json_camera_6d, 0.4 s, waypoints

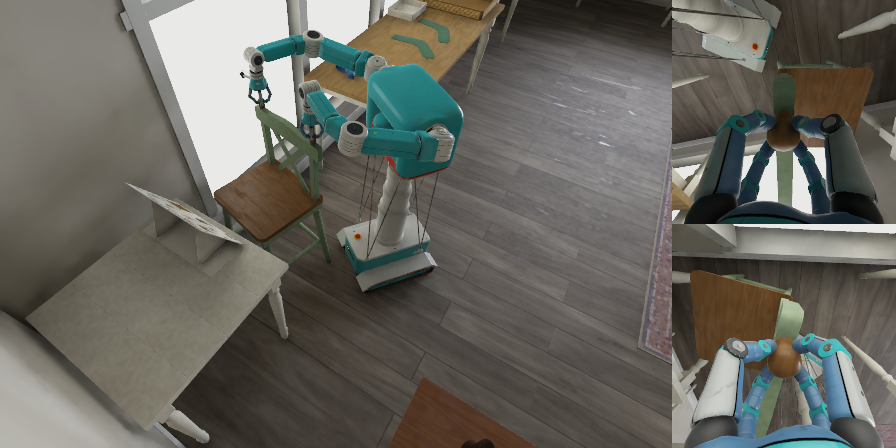R -349 -571 1749, -1 62 79, 97 -18 16, 28, tips 0 -20 122, 21 0 122, 0 22 122, -21 0 122. L -100 -373 1588, -1 62 79, -3 79 -62, 27, tips 0 20 122, 21 0 122, 0 -21 122, -20 0 122. Base. Camera 1302, 1 -62 -78
{"right": {"position": [-0.349, -0.571, 1.749], "rotation": [-0.237, -0.766, 0.597, 0.971, -0.179, 0.156], "gripper": 0.028, "thumb": [0.000, -0.020, 0.122], "index": [0.021, 0.000, 0.122], "middle": [0.000, 0.022, 0.122], "ring": [-0.021, 0.000, 0.122]}, "left": {"position": [-0.100, -0.373, 1.588], "rotation": [1.000, 0.025, -0.011, -0.027, 0.788, -0.616], "gripper": 0.027, "thumb": [0.000, 0.020, 0.122], "index": [0.021, 0.000, 0.122], "middle": [0.000, -0.021, 0.122], "ring": [-0.020, 0.000, 0.122]}, "base": [0.000, 0.000, 0.000]}

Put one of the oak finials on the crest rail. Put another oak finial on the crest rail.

{"right": {"position": [-0.350, -0.570, 1.751], "rotation": [-0.237, -0.766, 0.598, 0.971, -0.181, 0.154], "gripper": 0.014, "thumb": [0.000, 0.005, 0.107], "index": [-0.015, 0.003, 0.096], "middle": [-0.001, -0.015, 0.094], "ring": [0.014, 0.003, 0.098]}, "left": {"position": [-0.101, -0.372, 1.590], "rotation": [1.000, 0.026, -0.011, -0.027, 0.788, -0.616], "gripper": 0.013, "thumb": [0.000, -0.005, 0.106], "index": [-0.015, 0.000, 0.095], "middle": [0.003, 0.016, 0.095], "ring": [0.016, 0.000, 0.095]}, "base": [0.000, 0.000, 0.000]}
